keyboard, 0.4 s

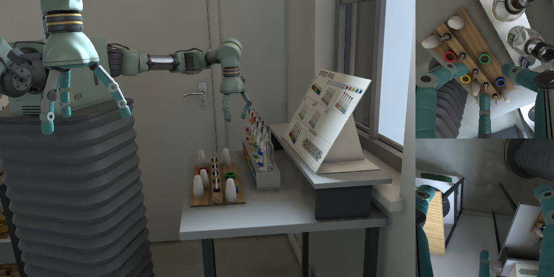R -246 116 640, 0 100 0, 34 0 94, 142, tips 0 -82 147, 71 41 147, -71 41 147. L 79 276 1295, 0 100 1, 100 0 -5, 55, tips 0 35 146, 30 -18 147, -31 -18 146. Base. Camera 516, -2 27 96, 100 7 0

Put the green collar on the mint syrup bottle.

L> a15 f92 s23 q1 x1
